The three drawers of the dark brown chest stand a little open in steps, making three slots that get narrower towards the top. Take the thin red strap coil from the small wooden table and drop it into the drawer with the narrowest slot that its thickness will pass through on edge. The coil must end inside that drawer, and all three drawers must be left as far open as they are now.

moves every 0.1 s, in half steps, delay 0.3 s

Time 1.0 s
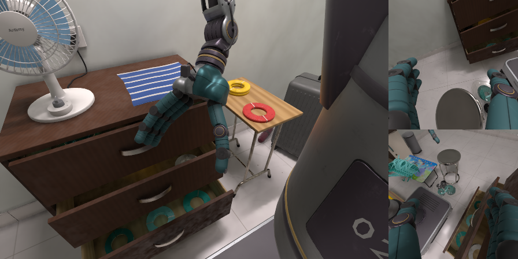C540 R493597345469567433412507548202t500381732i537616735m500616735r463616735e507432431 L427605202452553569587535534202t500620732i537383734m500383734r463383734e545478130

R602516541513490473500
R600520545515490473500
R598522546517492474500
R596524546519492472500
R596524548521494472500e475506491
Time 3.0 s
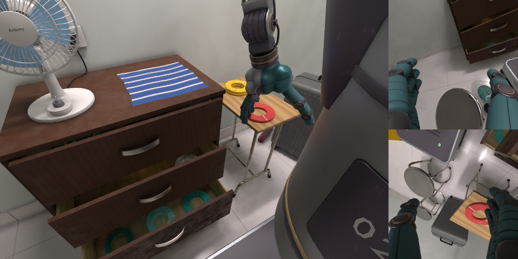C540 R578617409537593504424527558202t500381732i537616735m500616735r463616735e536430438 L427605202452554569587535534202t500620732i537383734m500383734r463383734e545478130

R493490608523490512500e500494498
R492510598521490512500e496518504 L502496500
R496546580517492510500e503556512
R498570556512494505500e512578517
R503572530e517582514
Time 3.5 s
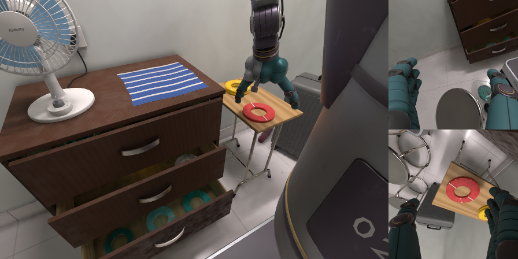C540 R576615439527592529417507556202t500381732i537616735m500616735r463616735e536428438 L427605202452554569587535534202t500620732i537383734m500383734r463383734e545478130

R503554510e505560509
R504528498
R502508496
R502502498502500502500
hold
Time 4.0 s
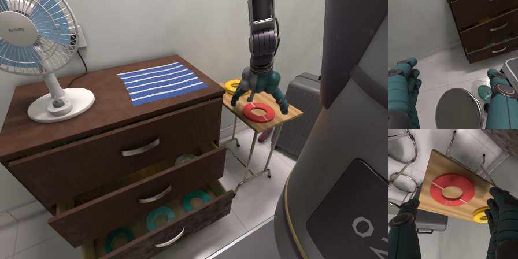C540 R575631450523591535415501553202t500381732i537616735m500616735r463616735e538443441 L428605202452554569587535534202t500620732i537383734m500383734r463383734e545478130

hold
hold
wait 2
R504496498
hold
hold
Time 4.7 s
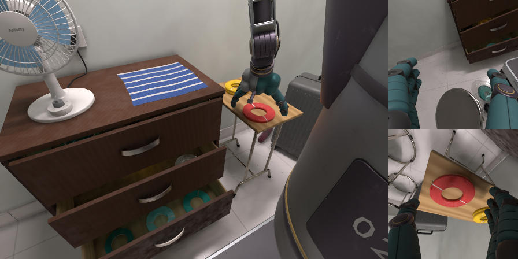C540 R575632450522591536415500553202t500381732i537616735m500616735r463616735e539445441 L427605202452554569587535534202t500620732i537383734m500383734r463383734e545478130

hold
Ri500502499r500502499
Ri500514494r500514494
Ri500528487r500528487
Ri500534482r500534482
Ri500528483r500528483
Ri500521485r500521485
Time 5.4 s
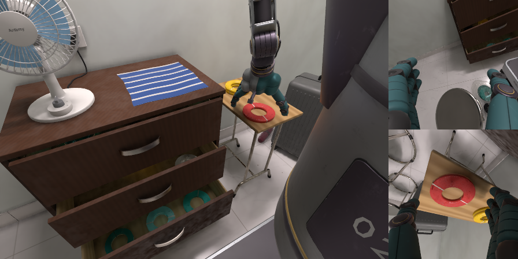C540 R576631450522591536415500553202t500381732i537620733m500616735r463620733e539445441 L427605202452554569587535534202t500620732i537383734m500383734r463383734e545478130

Ri500514489r500514489
hold
hold
R498500496t500505500m500495500
R495504493t500511500m500490500
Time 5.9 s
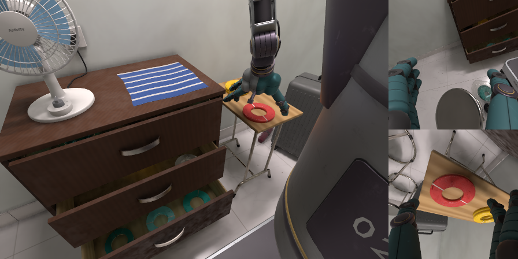C540 R576631450522591536415500553202t500380732i537661709m500616735r463661709e539445441 L427605202452554569587535534202t500620732i537383734m500383734r463383734e545478130

R491510491t500511500m500489500
R491516491t500510500m500491500
R495522493t500503501i500499500m500492502r500499500
R498522498t500496500i500501499m500500499r500501499
R500518498t500500499m500499499
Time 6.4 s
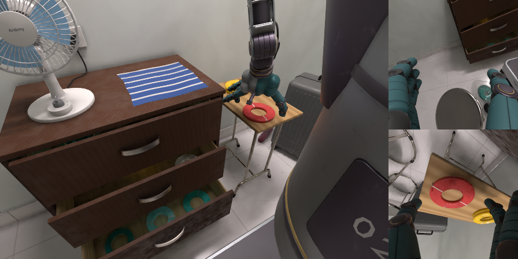C540 R575632449522591536415500553193t500388732i537663708m500609735r463663708e538447441 L427605202452554569587535534202t500620732i537383734m500383734r463383734e545478130

R502514498t500503499
R502510498m500499500
R502506500t500510502i500499500m500484503r500499500
Rt500501500i500503497m500501500r500503497
Ri500504496r500504496
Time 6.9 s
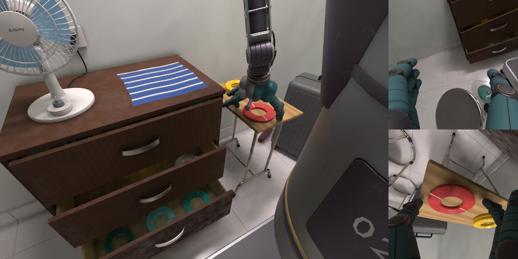C540 R573639448522591536415500553181t500393732i537661709m500602735r463661709e536453441 L427605202452554569587535534202t500620732i537383734m500383734r463383734e545478130

Ri500506494r500506494
Ri500506494r500506494
Ri500506494m500501500r500506494
R502500498i500506494r500506494
R502504498
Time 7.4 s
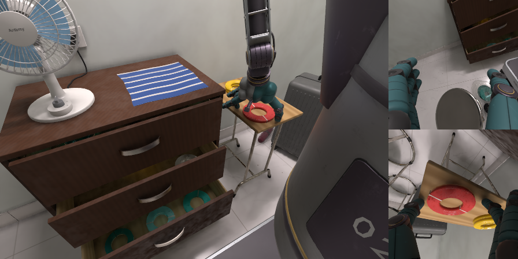C540 R573640448522591536415500553177t500396732i537659711m500601735r463659711e536454441 L427605202452554569587535534202t500620732i537383734m500383734r463383734e545478130

Ri500506494r500506494
Ri500506494r500506494
R502498500
hold
Rt500503500i500507494m500498500r500507494
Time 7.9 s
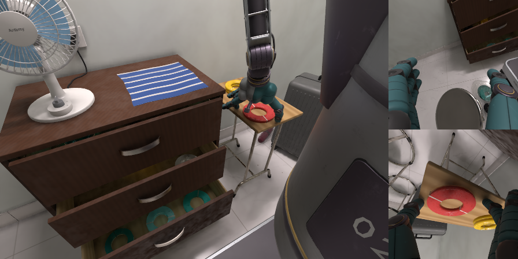C540 R573641448522591536415500553179t500395732i537657713m500602735r463657713e536455441 L427605202452554569587535534202t500620732i537383734m500383734r463383734e545478130

Rt500508500m500492500
Rt500511500m500488500
Rt500499500m500488500
Rm500488500
Rm500488500
Rt500511502i500498502m500485502r500498502
Rt500526502i500493506m500469501r500493506
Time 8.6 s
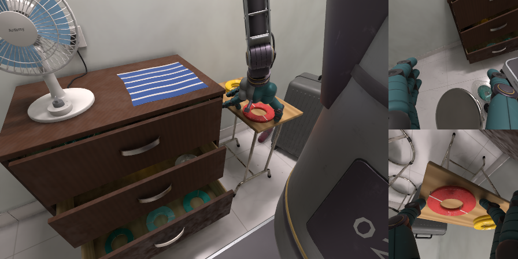C540 R573640448522591536415500553163t500400732i537664707m500592734r463664707e536455441 L427605202452554569587535534202t500620732i537383734m500383734r463383734e545478130

Rt500536502i500488510m500457498r500488510
Rt500531501i500489509r500489509
Rt500530500i500490508m500458496r500490508
Rt500530500i500490507r500490507
R500500498i500489507r500489507
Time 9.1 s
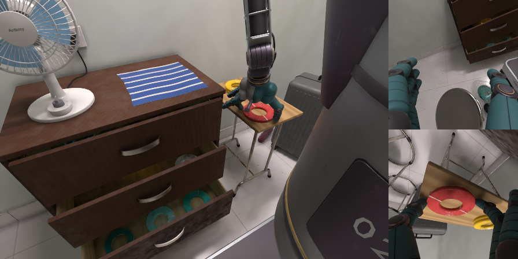C540 R573640448522591536415500553147t500405733i537658712m500580735r463658712e536454441 L427605202452554569587535534202t500620732i537383734m500383734r463383734e545478130

R501490494i500492506r500492505e500492500
R501474488500502500500i500491506r500491505e496478500
R504452480500508500500t500529501i500492505r500491505e496460498
R505436472502512500500i500497501m500459496r500491505e494450495
R505446470502512500500t500528501i500499500r500492504e496460496
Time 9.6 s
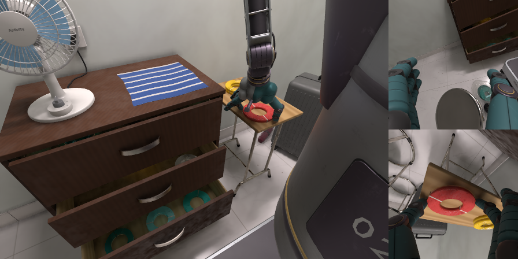C540 R573639447522591536415499553146t500406732i537642724m500580735r463641724e537454441 L427605202452554569587535534202t500620732i537383734m500383734r463383734e545478130

R504462476502510500500i500498501m500460496r500494503e494472497
R503480488i500494503r500495502e492490497
Rr500496502e492496499
Rt500528501m500456496r500496501
R502496500i500497501r500497501
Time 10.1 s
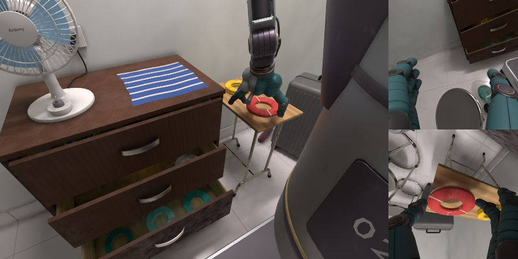C540 R574627441525590535421498561146t500407732i537635728m500581735r463629730e537443441 L427605202452553569587535534202t500620732i537383734m500383734r463383734e545478130

R502496496500500498500i500496501
R502496482502506498500
R502494462504514500500i500496502e498514500
R505494434506526501500e498520502
R505494414506534499500e492530501
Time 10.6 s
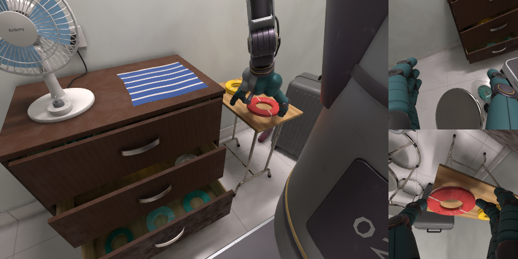C540 R574627440526590535421499561146t500406732i537627731m500581735r463625732e536443440 L427605202452554569587535534202t500620732i537383734m500383734r463383734e545478130

R498496405508536499500e484542500
R492498405510536497500e480548500 Le498504502
R482498404510534497500
R472496403510534499500
R462496402510534501500e471558493
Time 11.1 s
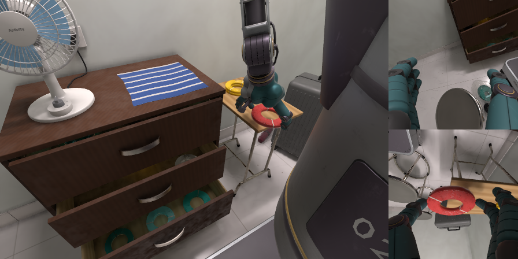C540 R574626420535588532441494581146t500406732i537624733m500581735r463625732e534449441 L427605202452554569587535534202t500620732i537383734m500383734r463383734e545478130

R454496403510532501500e467560491
R442496405512528503500e455562487
R433496413514524503500e452568483
R426498418513522507500e450566479
R422500423513520509500e450564477
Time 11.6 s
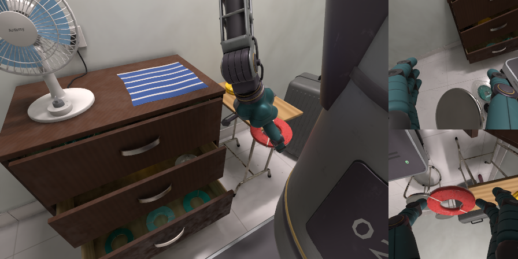C540 R565625394545585529470484594146t500406732i537624733m500580735r463625732e527464440 L427605202452554569587535534202t500620732i537383734m500383734r463383734e545478130

R417498431515518514500e451562473
R412500437514514516500e449562469
R410500440514512520500e445558464
R407502444516510522500e444560460
R405502450516508524500e444556458
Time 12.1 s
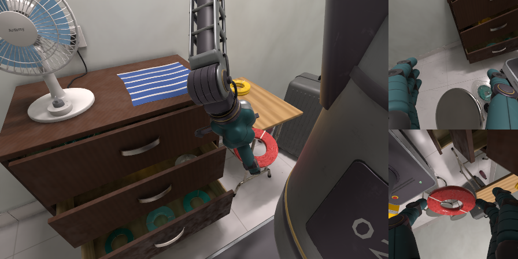C540 R543625373544584532492468594146t500406732i537624733m500580735r463625732e514481434 L427605202452554569587535534202t500620732i537383734m500383734r463383734e545478130

R404502452515508526500e444552454
R402502456515508528500e445548452
R402500458515506530500e445546450
R402500460515506532500e447544448
R402500460515506534500e448542444
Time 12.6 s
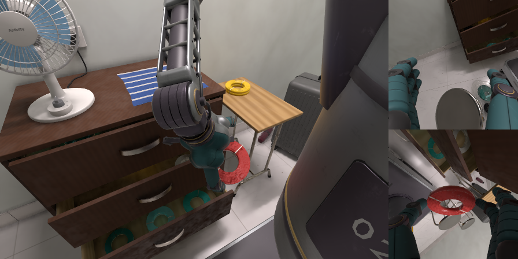C540 R517625359531586541510454588146t500406732i537624733m500580735r463625732e500497423 L427605202452554569587535534202t500620732i537383734m500383734r463383734e545478130

R401500462514504536500e450540442
R401500466514504536500e446534438
R403498466514506538500e413504425
R401496468514506538500e383474405
R401494470514504536500e375456390
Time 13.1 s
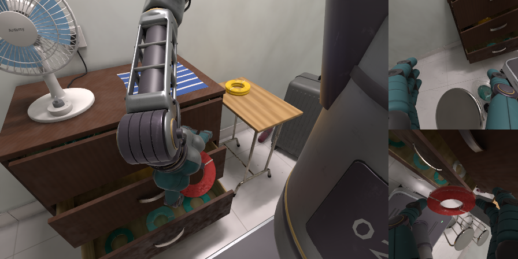C540 R490626349510585552531448580146t500406732i537624733m500580735r463625732e486508408 L427605202452554569587535534202t500620732i537383734m500383734r463383734e546478130

R405494468512504535500e383452383
R407492470512506535500e396452375
R406492472513508533500e407452368
R406490472515508532500e420456361
R409492470515508532500e433458356
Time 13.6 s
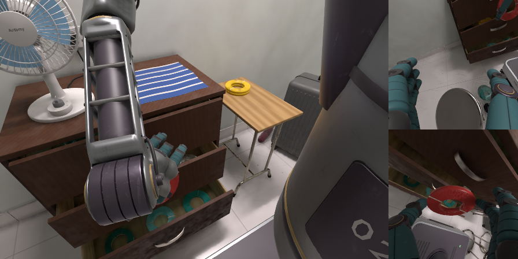C540 R463626340486576563553452570146t500406732i537624733m500580735r463625732e458503383 L427605202452554569587535534202t500620732i537383734m500383734r463383734e545478130

R411490471513508531500e445460352
R412490473513508531500e461468357
R414490475515510532500e478484367
R414490479515510532500e492502385
R413496487513508531500e503520410
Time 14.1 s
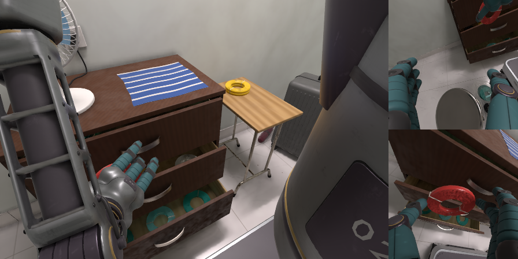C540 R437624333470559575572463558146t500406732i537624733m500580735r463625732e439492345 L427605202452554569587535534202t500620732i537383734m500383734r463383734e546477129

R413502501513506531500e509524416
R424506516509504525500e510524439
R443508522506502517500
R470506521501498508500
R491504513500496504500
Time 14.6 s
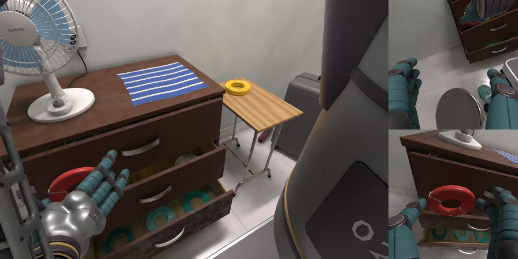C540 R413623330463537585586480546146t500406732i537624733m500580735r463625732e437494315 L428605202452554569587535534202t500620732i537383734m500383734r463383734e546477129

R501500506
hold
hold
hold
hold
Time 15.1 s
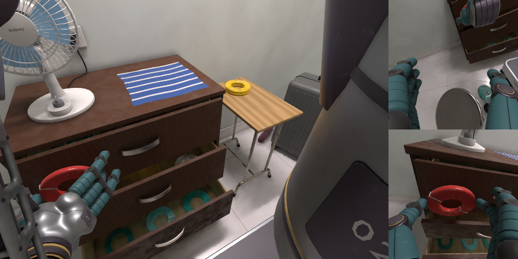C540 R406625333461533586588484545146t500406732i537624733m500580735r463625732e439497311 L428605202452554569587535534202t500620732i537383734m500383734r463383734e546477129

R504498504
hold
Rt500530502m500458496
hold
hold
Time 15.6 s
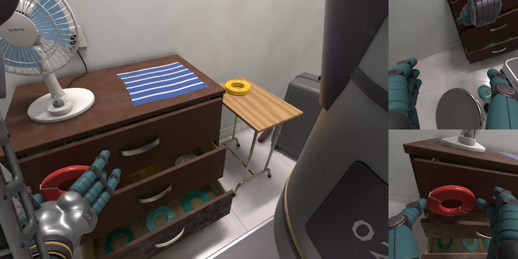C540 R406625334461533586587484546146t500406732i537624733m500580735r463625732e439497312 L427605202452553569587535534202t500620732i537383734m500383734r463383734e546478129

R502504504
R499514506
R499526510
R499532514
R499536514
R499540510
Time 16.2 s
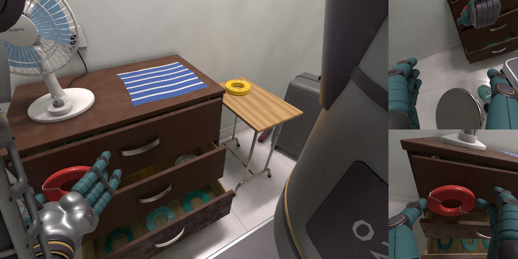C540 R406628335461533586588484545146t500406732i537624733m500581735r463625732e439499312 L428605202452554569587535534202t500620732i537383734m500383734r463383734e546477129

R499540506
R499540506
R500536504
R500532502
R502522500
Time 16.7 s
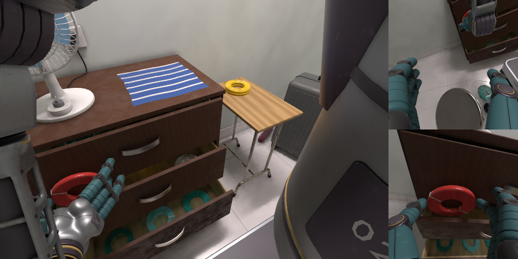C540 R405639338462532587588484545146t500406732i537624733m500581735r463625732e444508310 L428605202452554569587535534202t500620732i537383734m500383734r463383734e546477129

R502512500
R502504500
hold
hold
hold
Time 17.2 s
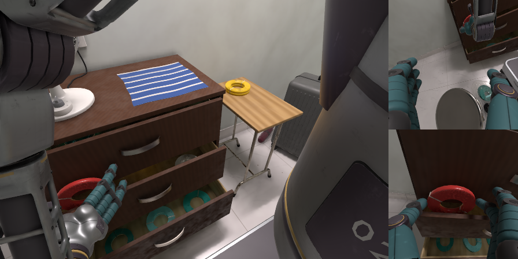C540 R405646338462533586588484545146t500406732i537624733m500581735r463625732e448516308 L427605202452554569587535534202t500620732i537383734m500383734r463383734e546477129

hold
hold
R500496498
hold
hold
hold
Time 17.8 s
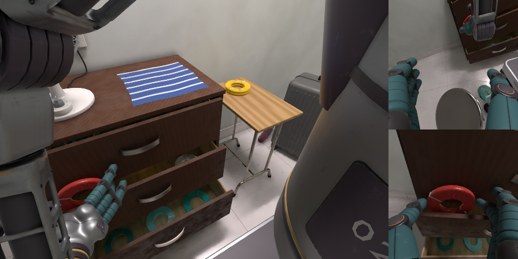C540 R405647338461533586587484546146t500406732i537624733m500581735r463625732e447515309 L427605202452553569587535534202t500620732i537383734m500383734r463383734e546478129

R500494500t500515502m500478500
R500492500t500499500m500500501
Rm500501500
R502494500t500499500m500502500
R504494500t500495500i500507496m500506499r500507497
R504492498t500487500i500522488m500517499r500521488
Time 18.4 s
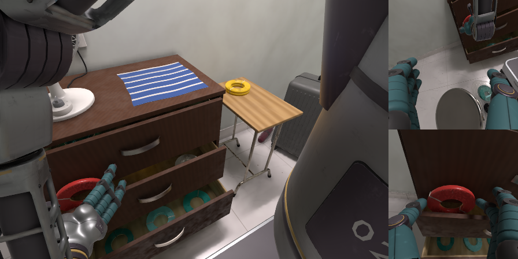C540 R405646338461533586587484546149t500405732i537624733m500582735r463625732e447515308 L427605202452553569587535534202t500620732i537383734m500383734r463383734e546478129

R507488491t500483501i500522488m500522500r500526485
R512482479t500484501i500522487m500524500r500525484
R522468460i500519486m500520500r500520486
R529452449t500492499i500515488r500513490
R527432449i500510491m500506500r500508493
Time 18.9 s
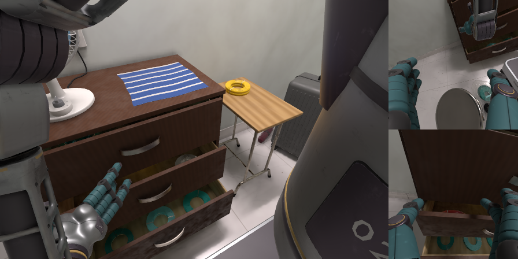C540 R406644336461534586587484546181t500391733i537645722m500600735r463646720e447514308 L427605202452553569587535534202t500620732i537383734m500383734r463383734e546478129

R522416458i500506495r500504496e476440475
R515404471i500503497e473422471
R510400479e474410463
R508404485e480414460
R507416487i500505495e487430469
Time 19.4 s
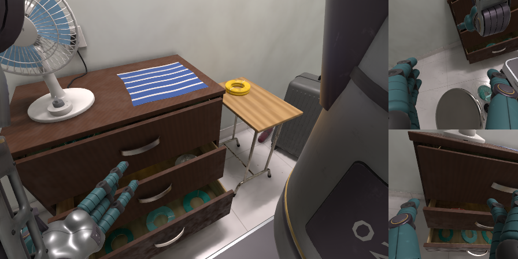C540 R412628324460535585587485547202t500381732i537664707m500617735r463663707e442502304 L427605202452553570587535534202t500620732i537383734m500383734r463383734e546478129

R505436490i500506494e495450469
R502458496e502468460
R502478500i500506494e506488466
hold
R502498502i500506494
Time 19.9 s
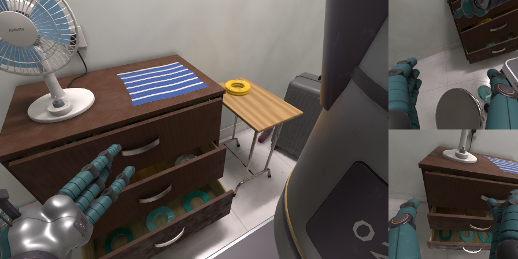C540 R414608320460535585587485547202t500380732i537660711m500617735r463664707e436479297 L428605202452553570587535534202t500620732i537383734m500383734r463383734e546478129

hold
hold
hold
hold
hold
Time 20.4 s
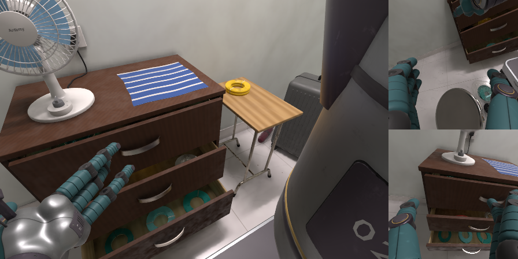C540 R414606320461534586587484546202t500380732i537659711m500617735r463664707e436477293 L428605202452553569587535534202t500620732i537383734m500383734r463383734e546477130

Ri500506494
hold
hold
hold
Ri500506494
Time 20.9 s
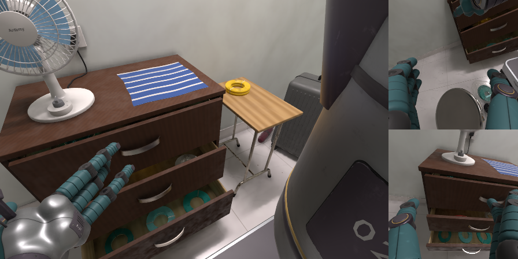C540 R414606320461533586587484546202t500380732i537658712m500617735r463664707e436477293 L428605202452553569587535534202t500620732i537383734m500383734r463383734e546477130

hold
hold
Ri500507494
Ri500507494
hold
Ri500503497
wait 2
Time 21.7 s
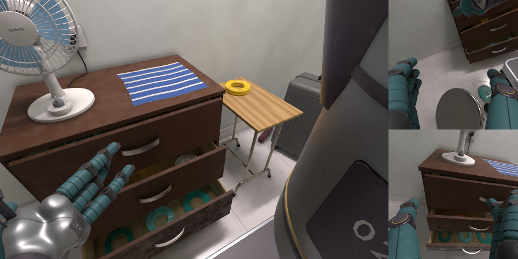C540 R414606320461533586587484546202t500380732i537661710m500617735r463664707e436477293 L428605202452553569587535534202t500620732i537383734m500383734r463383734e546477130

hold
hold
hold
hold
hold
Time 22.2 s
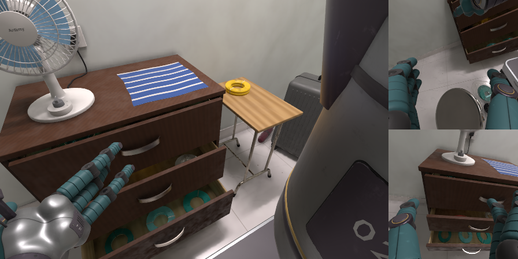C540 R414606320461533586587484546202t500380732i537664707m500617735r463664707e436477293 L428605202452553569587535534202t500620732i537383734m500383734r463383734e546477130

hold
hold
hold
hold
hold
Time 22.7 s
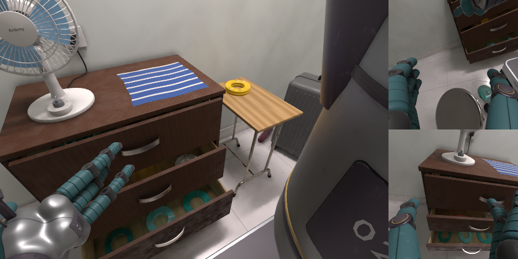C540 R414606320461533586587484546202t500380732i537664707m500617735r463664707e436477293 L428605202452553569587535534202t500620732i537383734m500383734r463383734e546477130

done
